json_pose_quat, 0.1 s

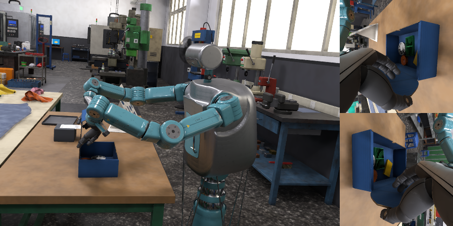R 660 -160 163, 53 22 -82, -49 87 -8, 51, tips 15 13 124, 21 79 125, 4 79 126. L 662 154 163, 53 -23 -82, 51 85 9, 51, tips 15 -13 124, 21 -79 125, 4 -79 125. Base. Camera 713 1450 577, -29 -94 -20, -96 27 9
{"right": {"position": [0.660, -0.160, 0.163], "rotation": [0.301, -0.254, 0.919, 0.038], "gripper": 0.051, "thumb": [0.015, 0.013, 0.124], "index": [0.021, 0.079, 0.125], "middle": [0.004, 0.079, 0.126]}, "left": {"position": [0.662, 0.154, 0.163], "rotation": [0.299, 0.267, 0.915, -0.041], "gripper": 0.051, "thumb": [0.015, -0.013, 0.124], "index": [0.021, -0.079, 0.125], "middle": [0.004, -0.079, 0.125]}, "base": [0.000, 0.000, 0.000]}

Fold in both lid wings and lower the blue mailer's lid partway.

{"right": {"position": [0.657, -0.150, 0.163], "rotation": [0.313, -0.196, 0.927, 0.063], "thumb": [0.015, 0.014, 0.124], "index": [0.021, 0.079, 0.126]}, "left": {"position": [0.660, 0.144, 0.162], "rotation": [0.312, 0.205, 0.925, -0.065], "gripper": 0.050, "thumb": [0.015, -0.015, 0.124]}}
